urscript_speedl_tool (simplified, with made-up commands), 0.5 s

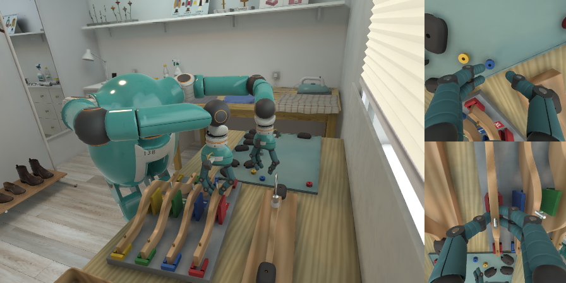R -17 435 641, -6 100 -3, -95 -5 30, 7, tips 0 -13 144, 12 11 146, -12 11 146. L 165 496 856, 1 100 0, 62 -1 -78, 35, tips 0 27 146, 12 -25 147, -12 -26 146. Base. Camera 563, -3 40 92, 100 7 0

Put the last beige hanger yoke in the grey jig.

right: speedl(in_tool([0.004, -0.002, 0.021, 0.01, -0.07, 0.00]), a=5)
right: rq_move(255)
right: set_thumb([0.000, 0.000, 0.000])
right: set_index([0.000, 0.000, 0.000])
right: set_middle([0.000, 0.000, 0.000])
left: speedl(in_tool([0.000, 0.000, 0.000, 0.00, 0.00, 0.00]), a=5)
left: rq_move(184)
left: set_thumb([0.000, 0.000, 0.000])
left: set_index([0.000, 0.000, 0.000])
left: set_middle([0.000, 0.000, 0.000])
set_base([0.000, 0.000, 0.000])
